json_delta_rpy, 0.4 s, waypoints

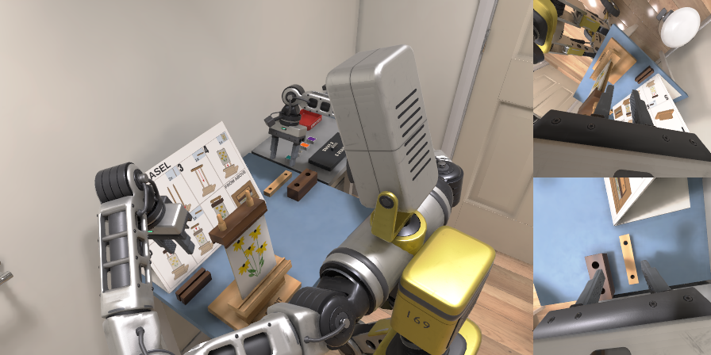R 550 -245 911, -5 34 -94, 99 11 -1, 64. L 333 296 1121, -2 -31 -95, 85 49 -18, 30. Base. Camera -173 549 1722, 55 -54 -64, -73 -68 -5

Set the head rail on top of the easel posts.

{"right": {"position": {"x": 13.2, "y": -16.1, "z": -12.6}, "rotation": {"roll": -0.2, "pitch": -0.5, "yaw": 0.1}}, "left": {"position": {"x": -0.1, "y": 0.1, "z": 0.0}}}
